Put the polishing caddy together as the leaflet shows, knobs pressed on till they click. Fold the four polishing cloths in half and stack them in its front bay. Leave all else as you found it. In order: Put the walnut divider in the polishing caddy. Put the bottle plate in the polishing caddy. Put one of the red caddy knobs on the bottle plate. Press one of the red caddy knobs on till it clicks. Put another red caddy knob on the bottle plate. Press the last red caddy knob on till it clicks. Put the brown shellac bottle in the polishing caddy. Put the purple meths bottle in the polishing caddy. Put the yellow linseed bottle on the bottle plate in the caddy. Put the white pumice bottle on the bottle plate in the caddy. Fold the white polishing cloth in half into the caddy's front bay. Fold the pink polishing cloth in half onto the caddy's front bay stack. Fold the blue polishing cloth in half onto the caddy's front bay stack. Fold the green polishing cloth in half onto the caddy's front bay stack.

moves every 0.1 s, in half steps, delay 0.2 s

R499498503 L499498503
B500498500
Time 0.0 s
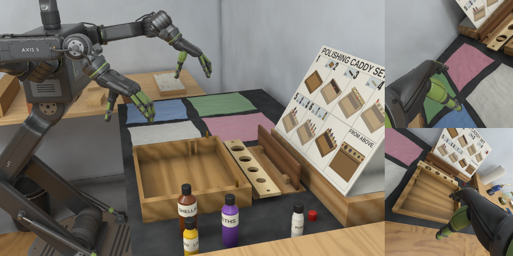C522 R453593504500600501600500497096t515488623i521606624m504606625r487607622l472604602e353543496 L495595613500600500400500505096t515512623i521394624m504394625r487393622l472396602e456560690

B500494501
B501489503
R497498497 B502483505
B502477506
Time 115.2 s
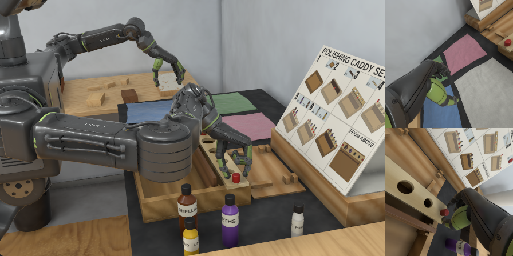C522 R521621475505596473598500520017t515524624i515569626m506543572r490540565l479539560e484571405 L474598604500600500402500480065t515493624i521413625m504413625r487413622l472410609e377567617

R495482493516498491500
R494490492519498488500
R494494492519498488500
R495494493519498488500
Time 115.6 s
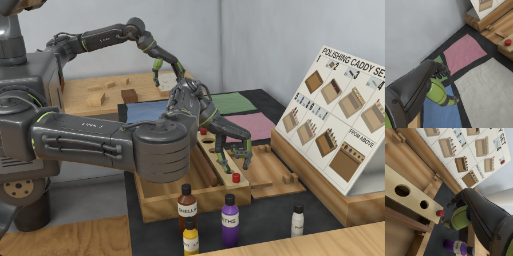C522 R521617474511598481598493521017t515524624i515569626m507543574r490540566l478539560e482571400 L474598604500600499402500480065t515493624i521413625m504413625r487413622l472410609e377567617

R495494493519498490500
R495494493519498490500
R495494493519498488500
R495494493519498488500
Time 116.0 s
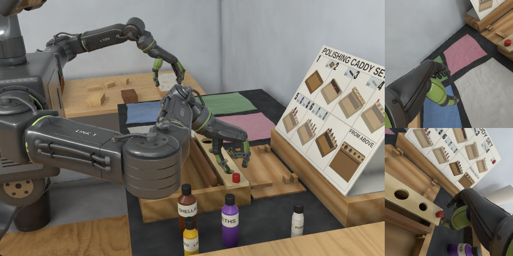C522 R520616474519598495596482521017t515524624i515569626m507543574r490540566l478539560e479574393 L474598604500600499402500480065t515493624i521413625m504413625r487413622l472410609e377567617

R495496493517498488500
R495496493516498491500
R496496495512500493500
R496496495508500494500
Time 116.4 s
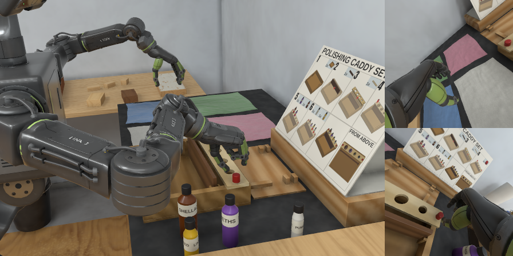C522 R520615474527596508594472519017t515524624i515569626m507543574r490540566l478539560e475577387 L474598604500600499402500480065t515493624i521413625m504413625r487413622l472410609e377567617

R498496496507500495500
hold
R499498498502500499500
hold
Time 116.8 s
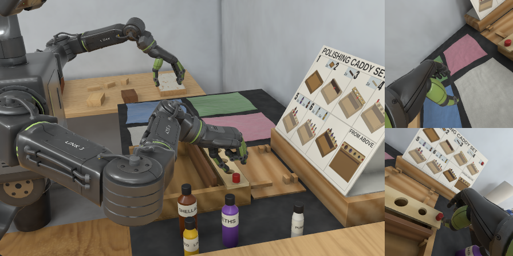C522 R520614473531594515593467517017t515524624i515569626m507543574r490540566l478539560e473578385 L474598604500600499402500480065t515493624i521413625m504413625r487413622l472410609e377567617

hold
R497498497
Rt508504501i500507500m500500502
Rt533520496i500521499m499504522r500498509l500500502
Rt548539482i502551489m496539549r498512539l499502520
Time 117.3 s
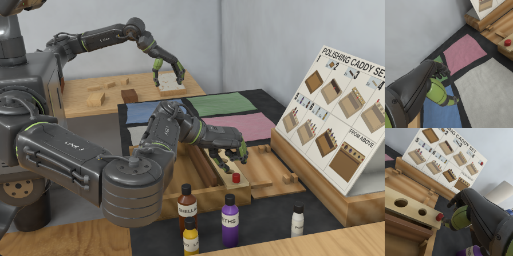C522 R519614473531594515593467517017t517525625i515571626m507543574r490540566l478539560e473578385 L474598604500600500402500480065t515493624i521413625m504413625r487413622l472410609e377567617

Rt542554465i507560477m497592536r493558553l490530543
Rt512558456i508544478m498599506r493601522l484568533
Rt491544466i509520486m502565482l482579503
Rt492522481i506506494l487552483
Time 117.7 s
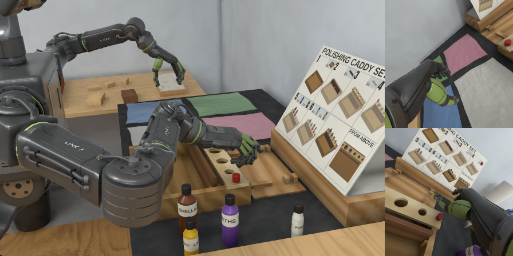C522 R520614473531594515593467517035t571580592i521634607m502626622r484597622l471569604e473578385 L474598604500600500402500480065t515493624i521413625m504413625r487413622l472410609e377567617

Rt494506496i501496504m501502498l497520485
Rt498491507i493472520m500469516r500487508l500501498
Rt491477514i490439526m500424511r503446517l504472514
Rt481463511i494422516m502405473r506410490l512433505
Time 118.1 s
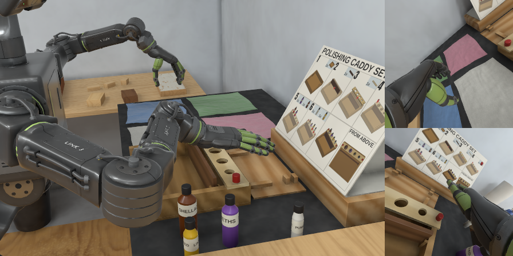C522 R519614473531594515593467517020t559600577i523631610m504639614r483636606l460619590e473578385 L474598604500600500402500480065t515493624i521413625m504413625r487413622l472410609e377567617

Rt469456500i499440503m502433455r506423456l516425474
Rt472465493i501471496m502474462r505459452l512453456
Ri500491497r502491474l507487469
Rt491491496i500498499m500499493l503499490
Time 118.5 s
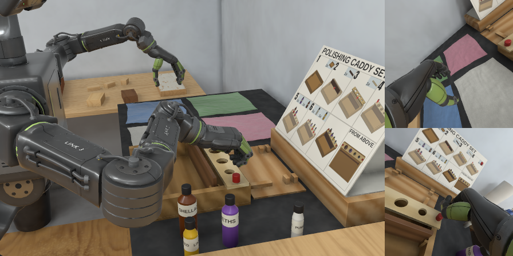C522 R519614473531594515593467517000t531554585i517551626m506544582r490541577l475539573e473578385 L474598604500600500402500480065t515493624i521413625m504413625r487413622l472410609e377567617

Rt497498498i500501500m500500495r500500495l501500496
R499500498t498498499i500497499r500501495
R497504499
R497508499
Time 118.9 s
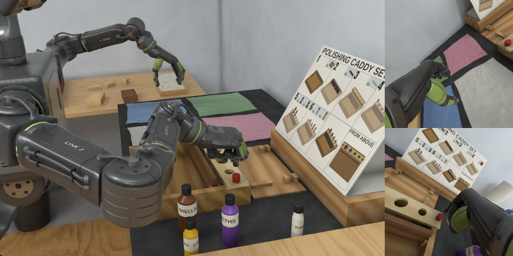C522 R520615473531594515593467517000t522545581i517549625m506543575r490540567l478538561e473578385 L474598604500600500402500480065t515493624i521413625m504413625r487413622l472410609e377567617

R497510499i500499500e501500502
R499510498e500500500
R499508498i500502501e499502498
R498510496
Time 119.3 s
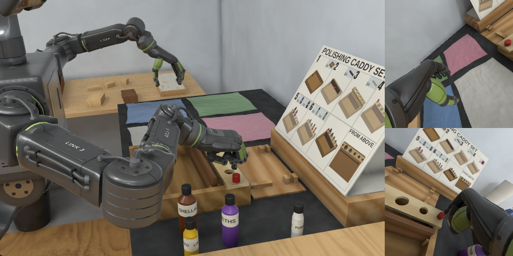C522 R519617474531594515593467517000t521544580i517546624m506543574r490540566l478539560e473578385 L474598604500600500402500480065t515493624i521413625m504413625r487413622l472410609e377567617

R498510496
R498508496
R499506498
R499504498
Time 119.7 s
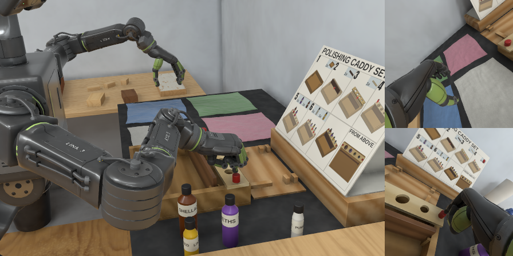C522 R519619473531594515593467517000t521544580i518548625m506543574r490540566l478539560e473580385 L474598604500600500402500480065t515493624i521413625m504413625r487413622l472410609e377567617

R497504499
R497504499
R497504499
R499506498
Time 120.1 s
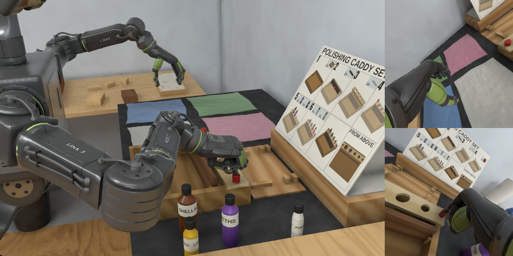C522 R519620474531594515593467517000t521544580i517548625m506543574r490540566l478539560e473580385 L474598604500600500402500480065t515493624i521413625m504413625r487413622l472410609e377567617

R499508498
R499510498
R498512496
R498514496i499499500
hold
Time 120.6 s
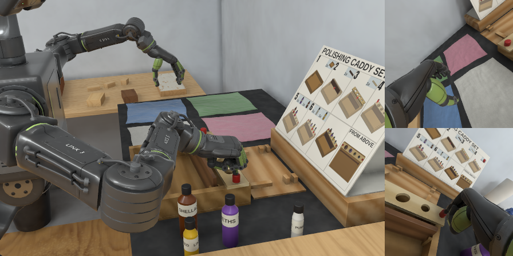C522 R520620474532594515592466517000t521544580i517548625m506543574r490540566l478539560e473581385 L474598604500600500402500480065t515493624i521413625m504413625r487413622l472410609e377567617

R498516496
R498520496
Ri500498499
R498522496
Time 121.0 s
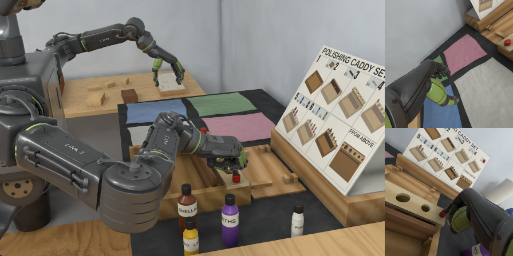C522 R519620474532593516592465517000t521544580i517549625m506543574r490540566l478539560e473581385 L473598604500600499402500480065t515493624i521413625m504413625r487413622l472410609e377567617

R498524496i500498500
R498526496i499500500
R498528496i500498499
Ri500497499
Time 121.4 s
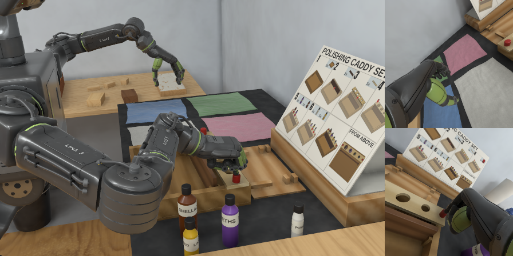C522 R519621474533593516592465517000t521544580i517549625m506543574r490540566l478539560e472581385 L473598604500600500402500480065t515493624i521413625m504413625r487413622l472410609e377567617

R501528497i500498500
R500530496
R498534496i500498499
R498536496i500497499
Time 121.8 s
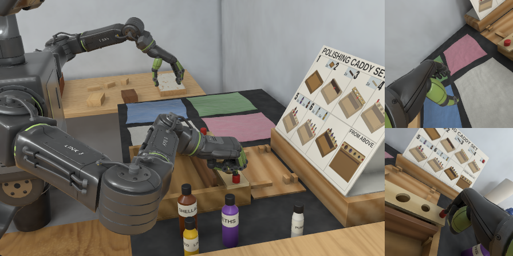C522 R519621474533593516592464517000t521544580i517548625m506543574r490540566l478539560e472581384 L473598604500600500402500480065t515493624i521413625m504413625r487413622l472410609e377567617

R504502498500500500500i500498499
R503502497500500504500i500497499
Ri500496499
R498502496499500503500i499500500
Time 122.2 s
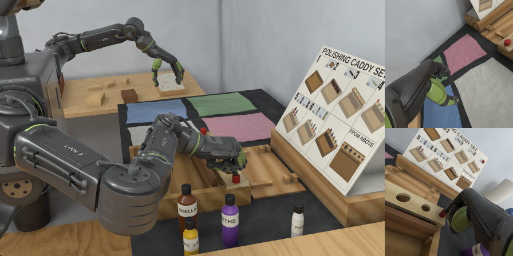C522 R520620474533593516592464517000t521544580i517546624m506543574r490540566l478539560e472582384 L474598604500600500402500480065t515493624i521413625m504413625r487413622l472410609e377567617

Ri500501500
hold
hold
R497498497499500503500
R497494497
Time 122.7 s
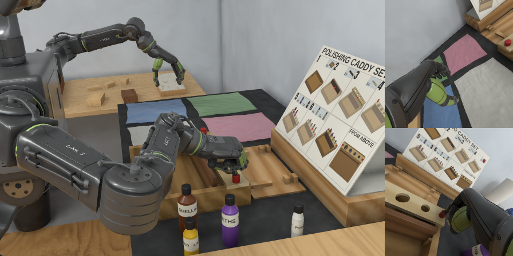C522 R520621474532593516592465517000t521544580i518545624m506543574r490540566l478539560e472581384 L474598604500600499402500480065t515493624i521413625m504413625r487413622l472410609e377567617

R497488497i499502501
R497482499498500501500
R500480500496500506500i500502501
R503482501495500513500i500502501
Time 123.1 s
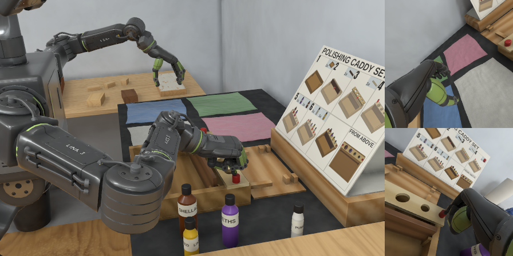C522 R520619473531594515593467517000t520543580i518545624m506543574r490540566l478539560e473580385 L474598604500600500402500480065t515493624i521413625m504413625r487413622l472410609e377567617

R505488502493498518500
R503492503491498519500
R503492501491500519500
R503492501491500519500
